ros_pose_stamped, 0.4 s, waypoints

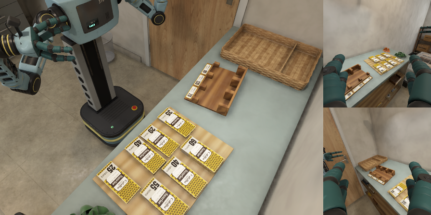R 437 -331 1285, 52 85 -7, 83 -52 -19, 112, tips 19 -66 131, 19 66 131, -19 66 131, -19 -66 131. L 355 272 1228, 75 -66 -7, -65 -76 5, 112, tips 19 66 131, 19 -66 131, -19 -66 131, -19 66 131. Base. Camera 1033 -589 1687, -40 47 -79, 76 64 0
right_pose: {position: {x: 0.4372, y: -0.3314, z: 1.2855}, orientation: {x: -0.668, y: -0.297, z: -0.561, w: 0.388}}
right_gripper: {position: 0.1117}
right_thumb: {thumb_x: 0.0186, thumb_y: -0.0658, thumb_z: 0.1312}
right_index: {index_x: 0.0186, index_y: 0.0657, index_z: 0.1312}
right_middle: {middle_x: -0.0186, middle_y: 0.0657, middle_z: 0.1312}
right_ring: {ring_x: -0.0186, ring_y: -0.0657, ring_z: 0.1312}
left_pose: {position: {x: 0.3547, y: 0.2723, z: 1.2276}, orientation: {x: 0.692, y: -0.239, z: 0.631, w: 0.256}}
left_gripper: {position: 0.1117}
left_thumb: {thumb_x: 0.0186, thumb_y: 0.0661, thumb_z: 0.1310}
left_index: {index_x: 0.0186, index_y: -0.0662, index_z: 0.1310}
left_middle: {middle_x: -0.0186, middle_y: -0.0662, middle_z: 0.1310}
left_ring: {ring_x: -0.0186, ring_y: 0.0662, ring_z: 0.1310}
base: {forward: 0.0000, left: 0.0000, turn_left: 0.000}

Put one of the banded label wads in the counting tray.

right_pose: {position: {x: 0.4342, y: -0.3327, z: 1.2865}, orientation: {x: -0.668, y: -0.298, z: -0.561, w: 0.388}}
left_pose: {position: {x: 0.3519, y: 0.2711, z: 1.2290}, orientation: {x: 0.692, y: -0.239, z: 0.632, w: 0.255}}
base: {forward: 0.0228, left: 0.0044, turn_left: 0.067}
